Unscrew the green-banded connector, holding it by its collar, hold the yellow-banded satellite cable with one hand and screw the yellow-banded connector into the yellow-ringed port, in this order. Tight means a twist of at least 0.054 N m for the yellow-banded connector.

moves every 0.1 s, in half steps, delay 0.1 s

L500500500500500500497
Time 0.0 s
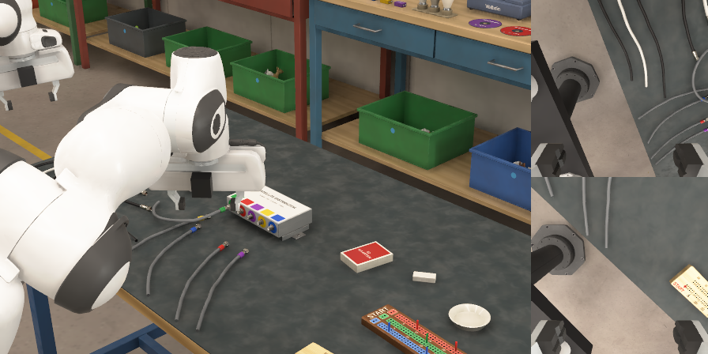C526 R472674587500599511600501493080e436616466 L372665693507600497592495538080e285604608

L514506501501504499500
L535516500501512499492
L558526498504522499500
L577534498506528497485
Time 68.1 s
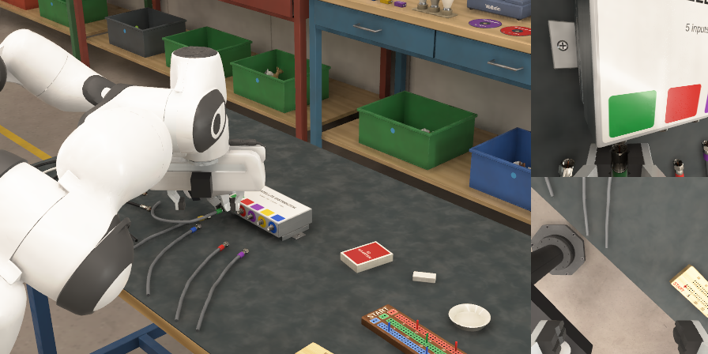C526 R472674587500599511600501493080e437616466 L471731692540591487561463430011e356632657

L483468508525500521500
L478464517525500521500
L473470524522500518500
L467484533516500515500
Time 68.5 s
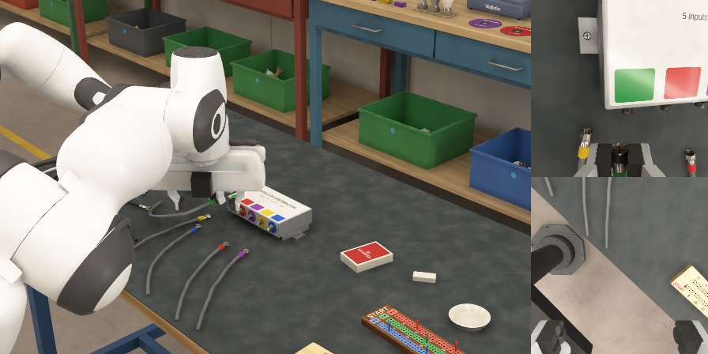C526 R472674587500599511600501493080e437616466 L467724695526596503565484426011e356627650

L466498537512500513500
L466508540509500510500
L466518537510500508500
L473530527507500505500
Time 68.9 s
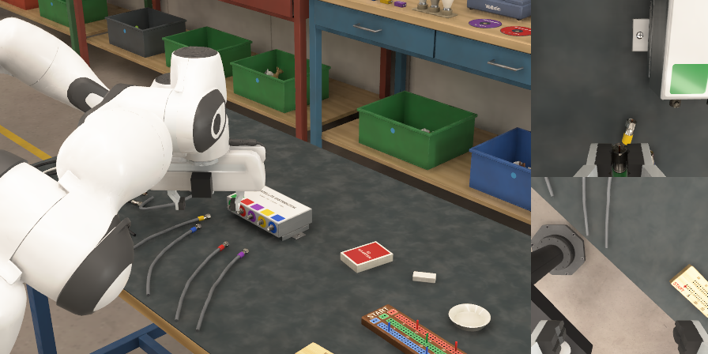C526 R472674587500599511600501493080e437616466 L459724703518598511566497425011e355626649

L485544516
L494548508
L497540503
L500530500
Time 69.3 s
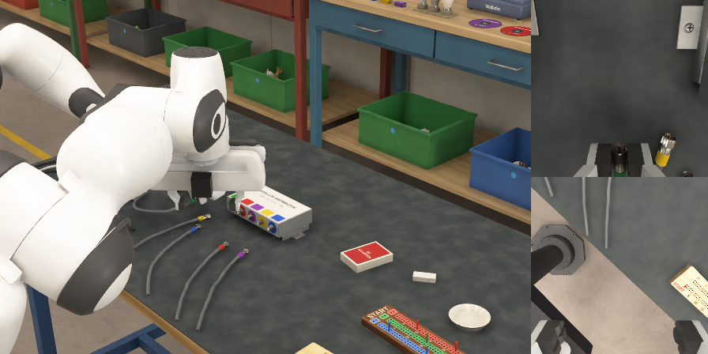C526 R472674587500599511600501493080e437616466 L456733706516598513566500425011e357629651

L500522500
L500512500
hold
L500500500
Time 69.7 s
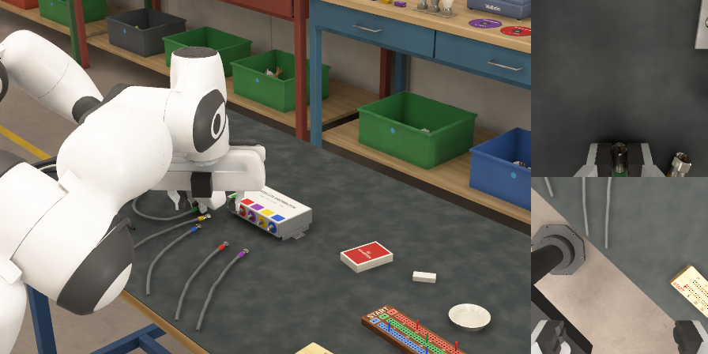C526 R472674587500599511600501493080e437616466 L456737706516598514566500425011e358631652

hold
hold
hold
hold
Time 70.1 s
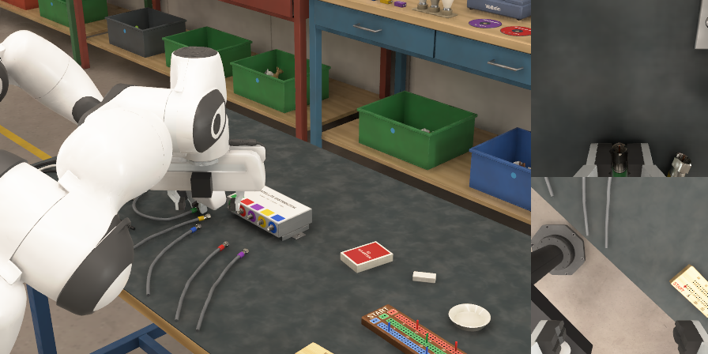C526 R472674587500599511600501493080e437616466 L456737706516598514566500425011e358631652

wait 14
L500500500500500500510
L500500500500500500508
hold
hold
hold
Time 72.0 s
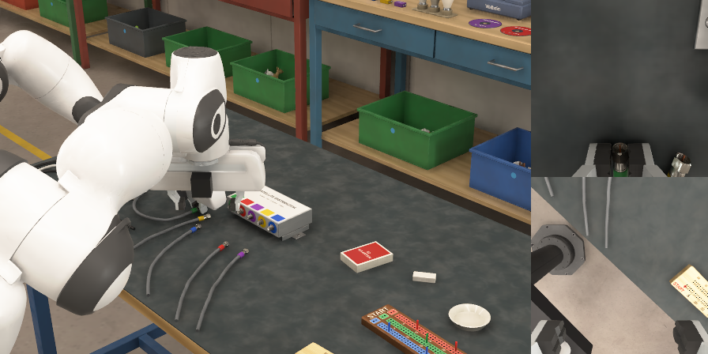C526 R472674587500599511600501493080e437616466 L456737706516598514566500425019e358631652

hold
hold
hold
L499478499
L494452497
